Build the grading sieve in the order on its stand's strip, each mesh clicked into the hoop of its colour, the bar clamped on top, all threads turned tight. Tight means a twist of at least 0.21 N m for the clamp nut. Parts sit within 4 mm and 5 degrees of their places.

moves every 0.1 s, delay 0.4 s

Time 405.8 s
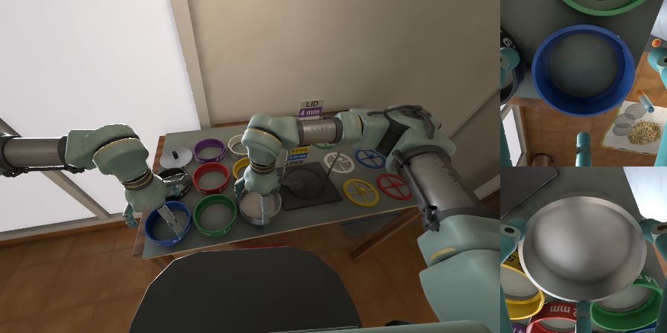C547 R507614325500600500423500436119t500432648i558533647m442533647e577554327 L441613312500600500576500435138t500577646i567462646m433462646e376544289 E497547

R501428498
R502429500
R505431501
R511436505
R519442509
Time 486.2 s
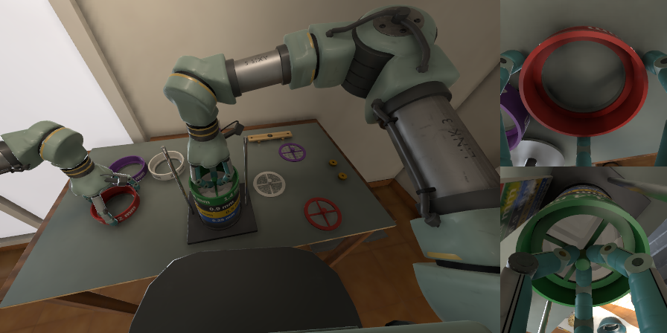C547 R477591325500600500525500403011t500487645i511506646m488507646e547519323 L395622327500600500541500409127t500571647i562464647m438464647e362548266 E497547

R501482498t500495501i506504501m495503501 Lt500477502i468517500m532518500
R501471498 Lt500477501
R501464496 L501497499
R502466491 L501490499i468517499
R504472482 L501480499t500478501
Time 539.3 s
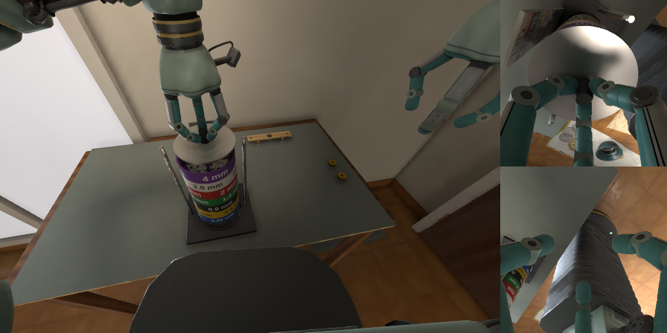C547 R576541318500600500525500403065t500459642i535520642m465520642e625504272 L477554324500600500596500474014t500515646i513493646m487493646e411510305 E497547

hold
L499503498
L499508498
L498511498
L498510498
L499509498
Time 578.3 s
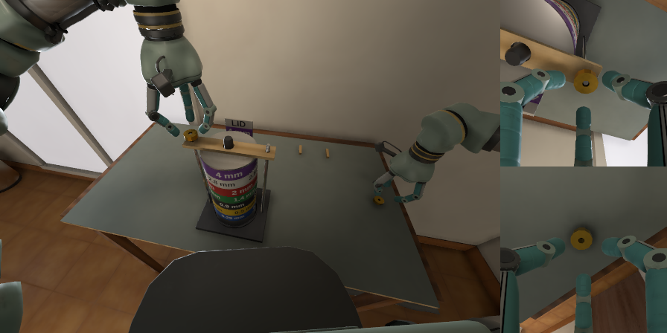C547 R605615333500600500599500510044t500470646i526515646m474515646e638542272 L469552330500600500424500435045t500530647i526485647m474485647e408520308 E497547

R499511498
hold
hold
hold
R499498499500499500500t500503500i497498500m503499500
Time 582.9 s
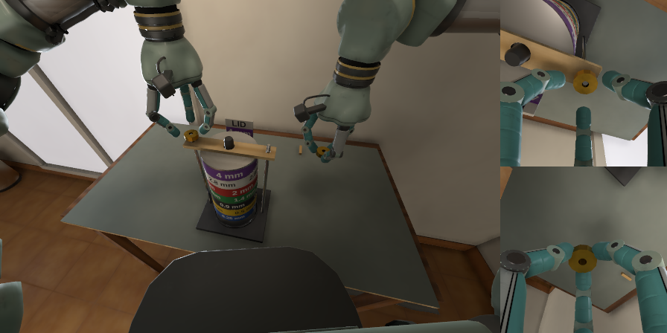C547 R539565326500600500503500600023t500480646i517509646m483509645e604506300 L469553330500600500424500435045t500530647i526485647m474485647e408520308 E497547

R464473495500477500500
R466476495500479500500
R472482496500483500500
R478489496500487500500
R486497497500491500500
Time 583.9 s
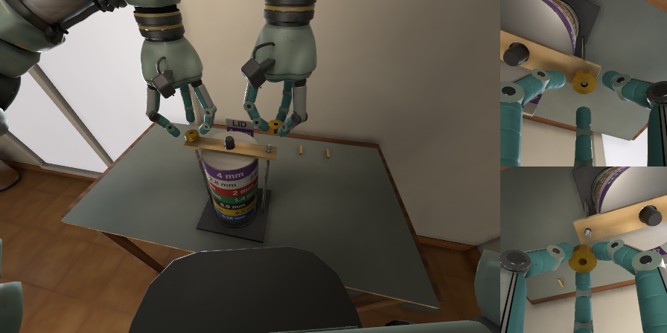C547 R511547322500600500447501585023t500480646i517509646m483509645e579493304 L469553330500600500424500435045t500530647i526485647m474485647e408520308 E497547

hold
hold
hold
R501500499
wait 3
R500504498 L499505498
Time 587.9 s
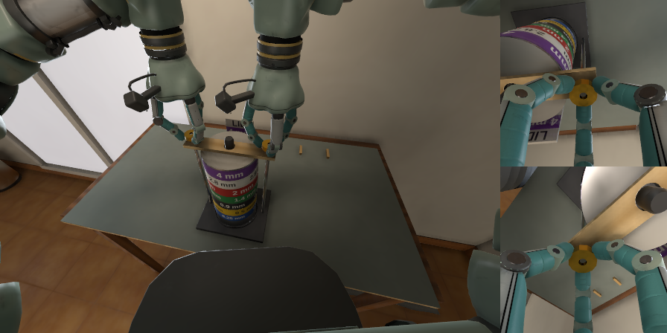C547 R510559322500600500501500600023t500480646i517508646m482509646e579498308 L468558330500600500401500489023t500519646i517491646m482490647e406521307 E497547

R499500499501572500500 L501498498500570500500
R499500499501572500500 L501498498500569500500e500494497
R499500499500571500500 L500498498500569500500
R499500499500571500500 L500498498500569500500
R499500500500572500500e497496498 L500498498499570500500i486506493
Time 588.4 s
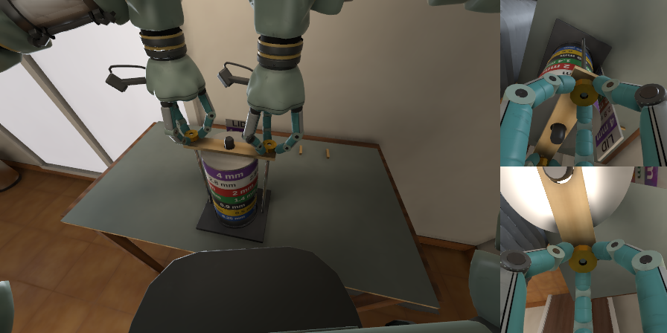C547 R510559322500600500587500550023t500480646i517509646m483509646e579497308 L468558330500600500437500578023t500519646i517491646m482491646e405516304 E497547

R500500500501572500500 L501498497499570500500
R500500500501572500500 L500498497499569500500
R500500500501572500500 L500498497500569500500
R500500500500572500500 L500498497500569500500
R500500500500572500500 L500498497500570500500
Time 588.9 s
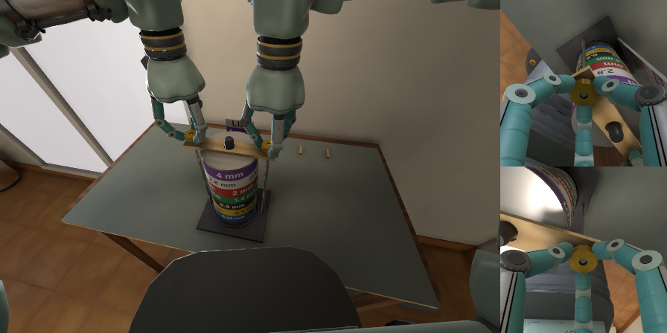C547 R510559322500600500592500461023t500480646i517509646m483510646e578496307 L468558330500600501523500597023t500520646i517492646m483491646e405512303 E497547

R500500500500572500500 L500498497500570500500
R500500500501572500500 L500498497499569500500
R500500500501572500500e497495496 L500498497499569500500
R501500500500572500500 L500498497500569500500
R501500500500572500500 L499498497500569500500
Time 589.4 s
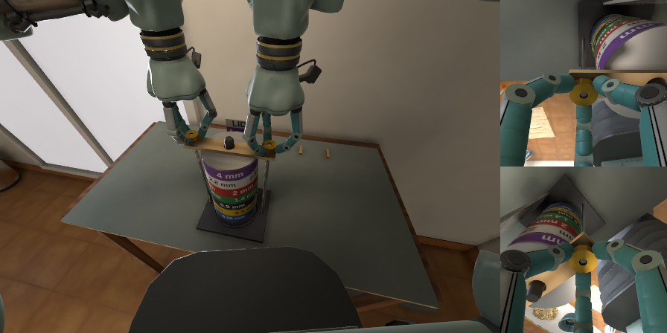C547 R510559322500600500513500401023t500480646i517509646m483510646e578494306 L468559330500600500595500532023t500520646i517491646m483491646e405509301 E497547

R501500500500572500500 L499498498500569500500
R501500500500571500500i487490493m510490494 L499498498500569500500i484506492m514510492
R501500499500571500500 L500498498500570500500
R501500499500568500500 L500498498500566500500
R501500499500549500500 L500498498500547501500
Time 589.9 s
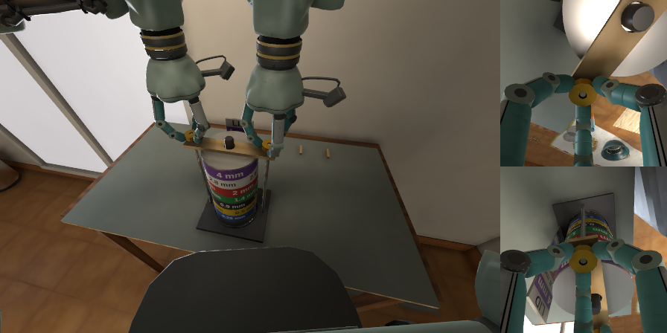C547 R510559322500600500415500447023t500480646i517509646m483510646e577492304 L469558330500600500571500429023t500519646i518491646m483490646e406507300 E497547

R501500499500527500500 L499498499500525501500
hold
L500498499500502500500
hold
Li486508493m516509492
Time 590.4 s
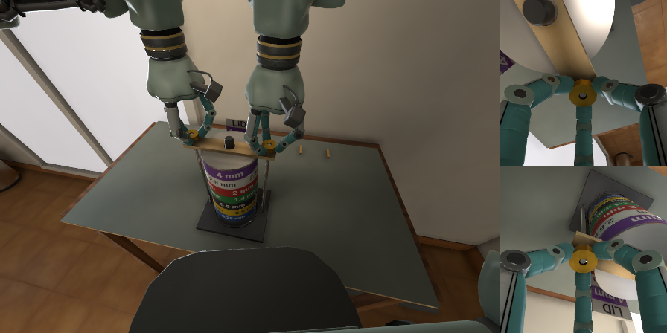C547 R510559322500600499408500539024t500480646i517509646m483509646e577490302 L469558330500600500484500401023t500519646i517490646m482490646e406505299 E497547

Rt500507497i493495496m505495497 Lt500494498i493504497m508505496
Rt500501500i500500501m501500500 Lt500499500i500500501m501500500
Rt500499500i501501500m499501500 Lt500501500i501499500m499499500
Rt500497500i502501500m498501500 Lt500503500i502498500m498499500
R500500499500488500500t500496500i503501500m497501500 L500499499500488500500t500504499i503498499m497499499
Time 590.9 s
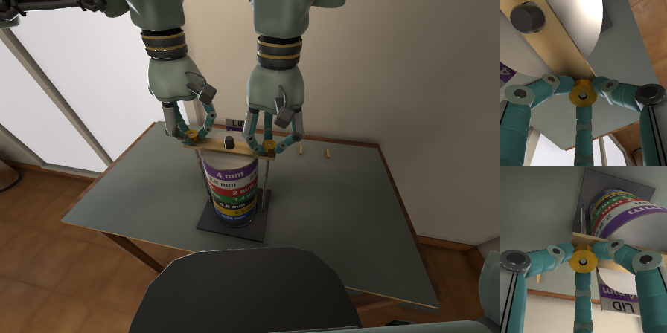C547 R510559322500600499412500547024t500480646i517509646m483509646e576490302 L469558330500600500476500403023t500519646i517490646m482490646e406505299 E497547

R500499499501466500500i502501500e499502503 L500499499500466500500m497499499
R500498499501445500500t500499500i502501500 L500499498500446500500t500502500
R500498499500433500500t500499500i502502500m498501500 L500499498500434500500t500502500i502499500m498499500
R500499499500430500500 L500499498500431500500t500502501m499499501
R500499499500429500500t500498501 L500499499500430500500
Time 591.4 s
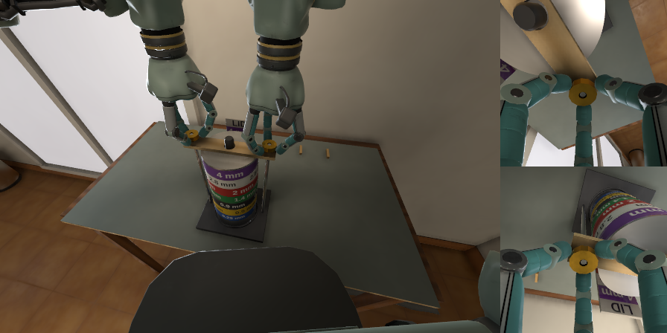C547 R510559322500600499410500544030t500477646i520511646m480511646e576490302 L468558330500600500479500402029t500522646i520488646m480489646e406505299 E497547

R501499499500429500500i501501500 L500499499500430500500t500501501i501500501e500508505
R500498498500428500500 L501499499500429500500t500501500
R500499498500428500500m499501501 L500499498500429500500
R500498498500428500500 L501498498500429500500
R500499499500428500500 L500499498500429501500
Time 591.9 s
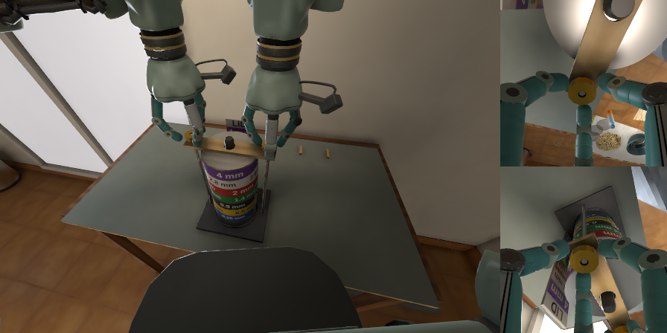C547 R510559322500600500414500449036t500474646i522513647m478513646e577492304 L468558330500600500570499429036t500526647i522487646m477487647e405507300 E497547

R501498499500428500500e500503503 L500499499500429501500
R500499499500428500500 L501499499500429500500
R501498499500428501500 L501499499500429500500
R500499499500429501500 L500499499500429500500
R501499499500429500500 L500499498500430500500e501511506
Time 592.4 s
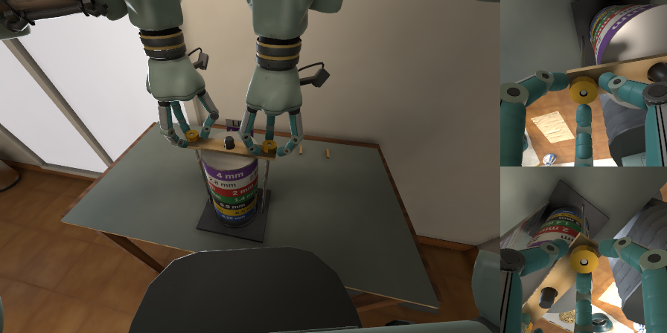C547 R510559322501600500502500400038t500473647i523513647m477514647e578495306 L468558330500600500597500524037t500527647i523487647m477487647e405509301 E497547

R500499499501429500500 L500499499500430501500
R500498498500428500500 L500498498500430501500
R500498498500428500500 L501498499500429500500
R501499499500428500500 L501498499500429500500
R501499499500428500500 L501499499500429500500
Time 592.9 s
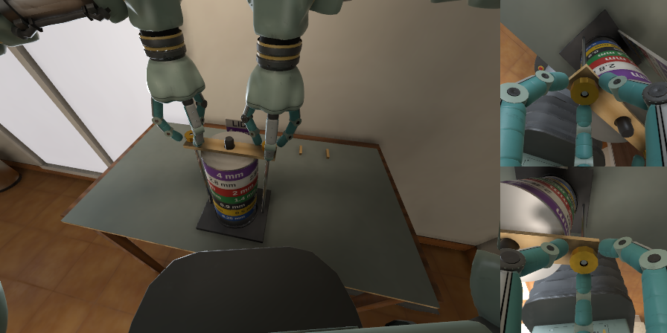C547 R510559322500600500582500442038t500473647i523513647m477514647e578496307 L468559330501600500539500592037t500527647i523487647m477487647e405512302 E497547

R500499499500428500500 L500500499500429500500
R500498499500428500500e500501501 L500499499500429500500
R500498499500428500500 L500499498500429501500e503514508
R500498498500429500500 L501499498500430500500
R500499498500429500500 L501499498500430500500
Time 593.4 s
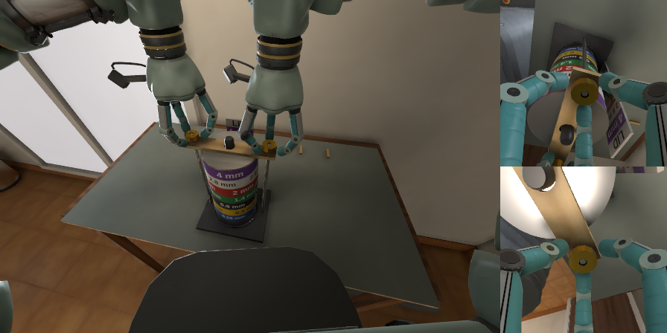C547 R510559322500600500586500551038t500473647i523513647m477514647e578498308 L468558330500600500433500574037t500527647i523487647m477487647e405516305 E497547

R501499499500428500500 L500499499500429500500
R501499499500428500500 L500499499500429500500
R500499499500441500500 L500499499500441500500
R500499499500463500500 L501499498500464500500
L501499498500484500500
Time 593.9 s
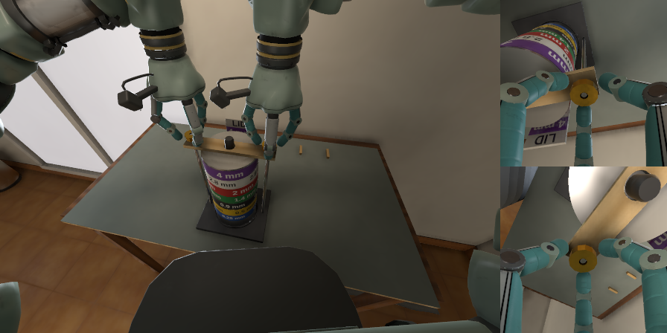C547 R510558322500600500499500600038t500473647i523513647m477514647e578498308 L468558330500600500402500481037t500527647i523487647m477487647e406521307 E497547

hold
hold
hold
Rt500505500i496498500m504497500 Lt500496500i496502500m504502500
Rt500513500i490494500m511494500 Lt500488500i489506500m511506500
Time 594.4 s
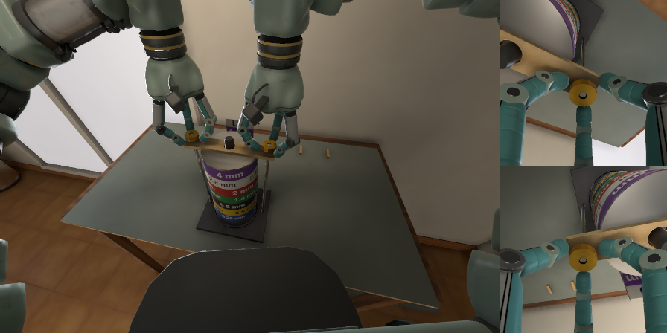C547 R510558322500600500440500580038t500473647i523513647m477514647e579499309 L468558330500600500432500427037t500527647i523487647m477487647e407525309 E497547

Rt500513500i489494500m511493500 Lt500488500i489506500m511506500
R500499498500504500500t500502499i497498499m504498499 L500499499500504500500t500494500i495503499m502501499
R500499499500523500500t500505495i494496495m505497495 L500499499500523500500t500498497i493504495m508504495
R500500500500545500500t500510493i488492491m512493491 L500500499500545500500t500493494i487508491m515508490
R500499499500562500500t500509496i489494494m510493494 L500499499500561500500i489508493m514507493
R500498499500569500500i489496495m508494495e499497498 L500498498500568500500i490507494m512506494
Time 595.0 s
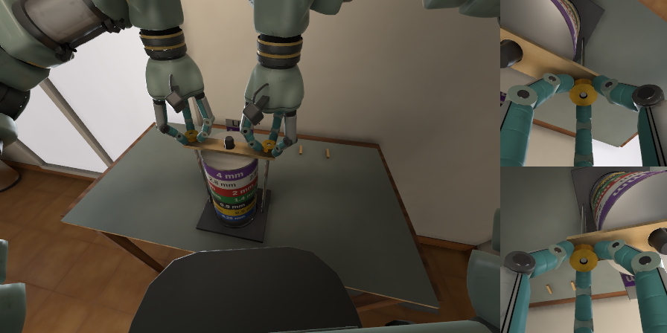C547 R510558322500600500440500580025t500480649i518511648m483510648e579499309 L468558330500600500432500427025t500519648i518490649m481489649e407525309 E497547

R500497498500571500500t500510496i488495495m509493495 L500498498500570500500t500493497m511505495
R500498499501572500500t500509496i489496495m508494495 L500498498500571500500i490506495
R500498499501572500500m509493495 L500498498500571500500t500492497i489506495m512505495
R500498499501572500500 L500498499500571500500t500491496i488507493m514506493
R500498499500572500500 L500498499500571500500t500492497i490506495m513505495
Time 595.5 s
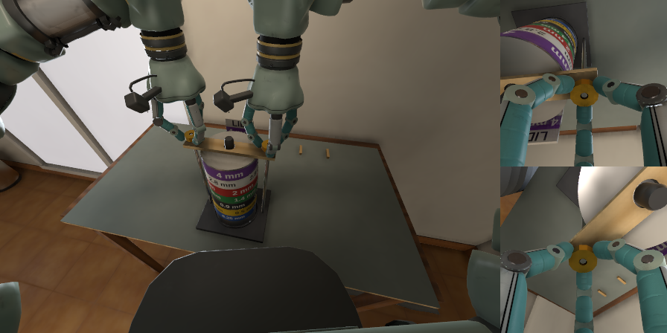C547 R510559322500600499496501600024t500480646i518509646m484510646e579499309 L468559330500600500402500479024t500520646i517490646m482490646e406521307 E497547

R500498499500572500500 L500498499500571500500i491506495m512505495
R500498499500572500500 L500498498500571500500i490507495e500494497
R500498499500571500500t500508497 L500498498500571500500i490506495
R500498499501571500500t500509496i489494494m511492494e498495497 L501498498500571499500
R500498499501572500500t500510495i487493493m513491493 L501498498500571500500
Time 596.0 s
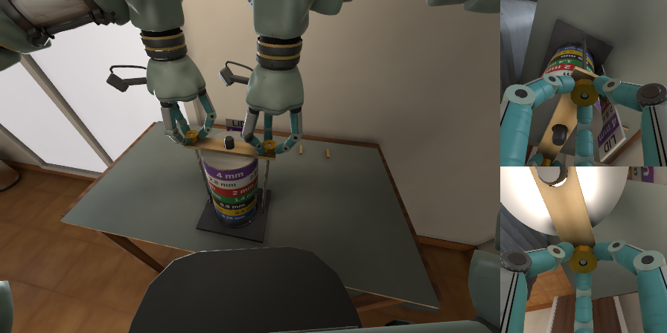C547 R510559322500600500590500544024t500480646i517510646m483510646e578498308 L468559330500600500439500580024t500520646i517490646m482491646e405516305 E497547

R500498498501572500500t500511495i486491493m515490492 L501498498500571500500t500490496i488507494m513506494
R500498498500572500500 L501498498500571500500t500489495i486508493m514507493
R500498499500572500500m514489492 L501498498500571500500t500488494i485509492m515507492
R500498499500572500500i485492492 L500498498500571499500
R500498499500572500500e497495497 L500498497500571499500
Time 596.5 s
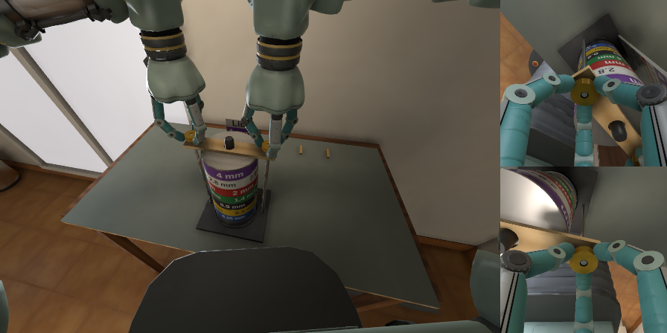C547 R510559322500600500583500445024t500481646i517510646m483511646e578496307 L468559330500600500537500593024t500520646i517491646m482491646e405513303 E497547

R500498499500572500500 L500498497500571500500
R500498499500572500500 L501498497500571500500
R500498499501572500500 L501498498500571500500m513509493
R500498499501571500500 L500498498500571500500
R500498499500571500500 L500498497500571500500
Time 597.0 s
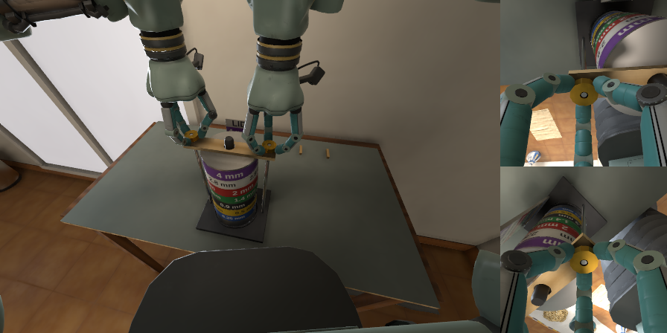C547 R510559322500600500494500400023t500481646i518510646m483511646e578495306 L468559330500600500599500516023t500520646i518491646m483490646e405509301 E497547

R500498499500572500500 L500498497500571500500
R500498499500572500500i484493492m513489492e496493495 L500498497500571500500
R500498499500572500500 L500498497500571500500
R500498499500568500500 L500498497499567500500
R500498500500549500500 L500498498499548501500
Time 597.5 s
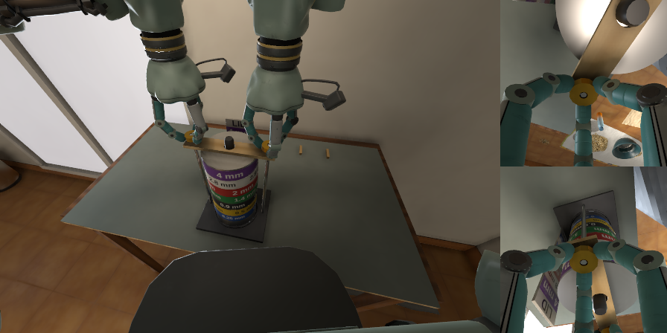C547 R510559322500600500411500455023t500481646i518510646m483510646e577493304 L468559330500600500564500423023t500519645i518491646m483490646e405507300 E497547

L500498498500526501500
hold
L499498498500502500500
hold
hold
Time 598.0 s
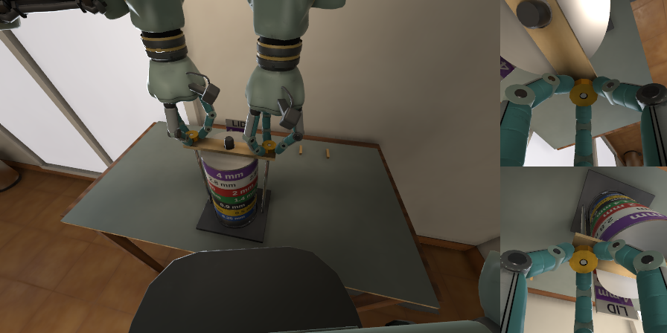C547 R510559322500600499408500539024t500481646i517510646m483510646e576490302 L469559330500600500484500401023t500519645i517490646m483490646e406505299 E497547

Rt500506498i492497497m506495497 Lt500495498i492505496m507505497
Rt500499500i499500500m501500500 Lt500499500i499500500m500500501
Rt500499500i501501500m499501500 Lt500501500i501499500m499499500
R500498499501496500500t500498500i502501500m498501500 L500498498500496500500t500503500i502499500m498499500
R500499499500477500500t500497499i503502499m497502499 L500499498500477500500t500504499i503499499m497499499
R500499499500455500500 L500499499500455500500t500503500
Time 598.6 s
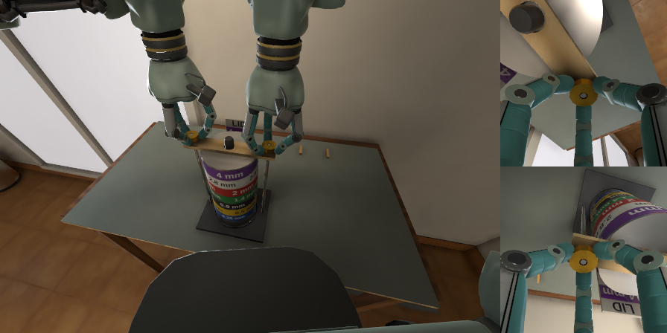C547 R510559322500600499411500547024t500480646i518510646m483510646e576489302 L468559330500600500475500403024t500519645i518490646m482490647e406505299 E497547

R501499499500438500500m498501500 L500499499500438500500t500501500
R501499498500431500500t500499500i501501500m498501500 L500499499500432500500t500501501i502499500m498499500
R501499498500429500500t500499501i501501501m498501501 L500499499500430500500t500502501
R500499498500428500500t500499501 L500499499500429500500
R500499498500428500500t500499501m498500501 L501499499500429500500
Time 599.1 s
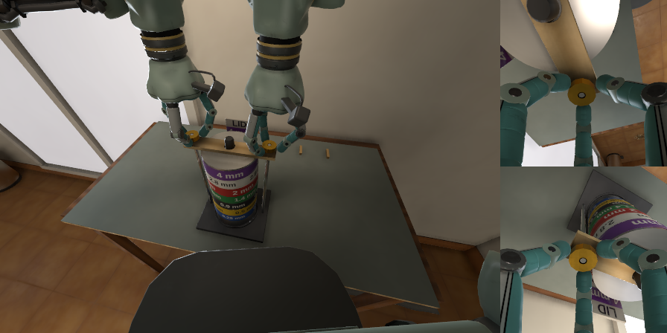C547 R510559322500600500401500517032t500476646i521512646m480512645e576490302 L468559330500600500506500400032t500523645i521488646m479488646e406505299 E497547

R500499498500428500500t500499500 L501499499500429500500t500501500e500509506
R500499498500428500500m499500500 L500499499500429500500
R500499499501428500500 L500499499500429500500
R500499499501428500500e500504503 L500499499500429501500
R500499498500429500500 L501499498500429501500
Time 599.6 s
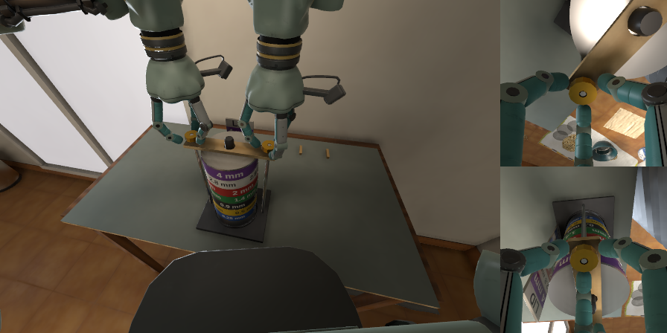C547 R510559322500600500435500424036t500474647i523513647m478513646e577493305 L468559330500600499588499453036t500525646i523487646m477487647e405507300 E497547

R501499498500429500500 L501498498500429500500
R501499499500429500500 L501498499501430500500
R501499499500428500500 L500499499500430500500
R500499499500428500500 L500499499500429500500
R500499499500428500500 L500499499500429500500
